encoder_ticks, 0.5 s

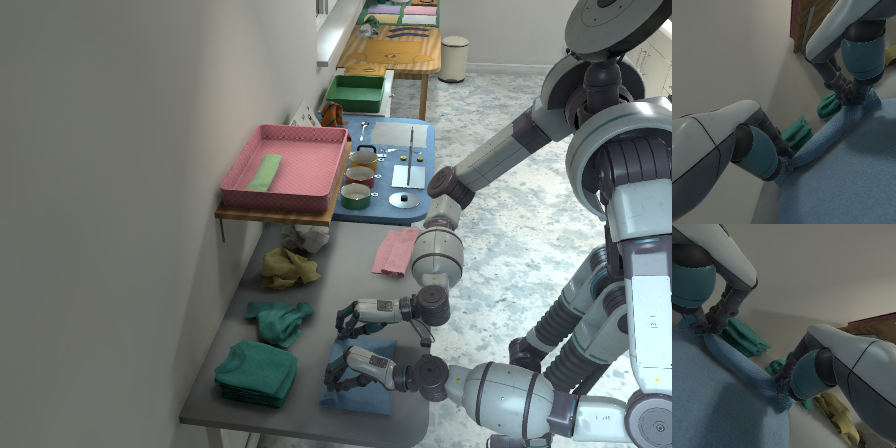R joints 56 13 -95 94 -38 -81 91, 615 183 795, 66 -2 -75, 74 17 65, 0, tips 20 48 154, 30 60 154, 6 61 155. L joints -1 39 -11 107 -35 -13 64, 612 347 790, 66 1 -75, -74 19 -64, 0, tips 21 -45 154, 30 -63 155, 6 -62 154. Torso joints 535. Base. Camera 456 1285 1892, 13 -82 -56, -99 -15 -1
2686,2194,970,3119,1614,1128,3078,0,20,48,154,30,60,154,6,61,155,2038,2497,1926,3265,1646,1898,2775,0,21,-45,154,30,-63,155,6,-62,154,535,0,0,2048

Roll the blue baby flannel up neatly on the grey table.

2674,2193,960,3125,1608,1114,3083,0,22,61,151,30,56,152,6,58,153,2013,2485,1941,3269,1636,1910,2773,0,22,-57,150,30,-58,152,6,-60,152,535,0,0,2048
